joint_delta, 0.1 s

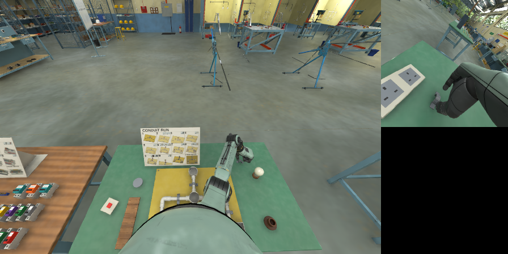R joints 27 33 58 -35 -78 72, 621 -390 43, 0 0 -100, -9 -100 0, 22, tips 19 28 148, 20 85 150, 8 52 89, -14 49 80. Torso joints 780. Base. Head 0 45. Camera 112 -1 891, 71 0 -71, 0 -100 0

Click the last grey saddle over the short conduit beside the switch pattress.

R500511441492542531499t500500500i500500500m500500500r500500500 B500500500
